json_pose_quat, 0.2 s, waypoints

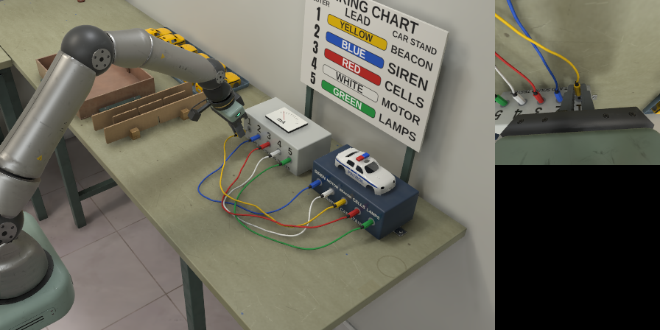R 707 91 50, 38 -1 -93, 1 100 0, 12. Camera -21 -924 919, 47 63 -62, 80 -60 0
{"arm": {"position": [0.707, 0.091, 0.050], "rotation": [0.192, 0.003, 0.981, -0.002], "gripper": 0.012}}

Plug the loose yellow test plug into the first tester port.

{"arm": {"position": [0.709, 0.091, 0.050], "rotation": [0.190, -0.001, 0.982, 0.000], "gripper": 0.000}}
